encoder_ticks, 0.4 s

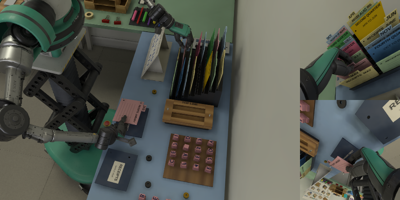R joints 47 73 -88 102 -52 41 -99, 340 -182 81, -1 99 -12, 1 -12 -99, 0, tips 15 38 124, 23 53 125, 7 53 125, -10 43 56, -22 42 51. L joints 39 66 -62 113 16 -50 69, 510 267 138, 22 1 -97, -97 -5 -22, 0, tips 15 -41 124, 24 -55 125, 6 -55 125, -10 -41 63, -21 -40 57. Torso joints 348. Base. Camera 630 -882 1184, -15 59 -79, 97 25 0
2587,2882,1047,3205,1455,2512,919,0,15,38,124,23,53,125,7,53,125,-10,43,56,-22,42,51,2491,2797,1346,3328,2232,1476,2838,0,15,-41,124,24,-55,125,6,-55,125,-10,-41,63,-21,-40,57,348,0,0,2048

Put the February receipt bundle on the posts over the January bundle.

2595,2853,1025,3189,1383,2490,971,0,15,41,123,23,51,124,7,52,124,-10,42,56,-22,42,51,2563,2796,1358,3325,2408,1407,2723,1,17,-52,120,22,-48,123,6,-49,122,-10,-41,58,-21,-40,53,348,0,0,2048
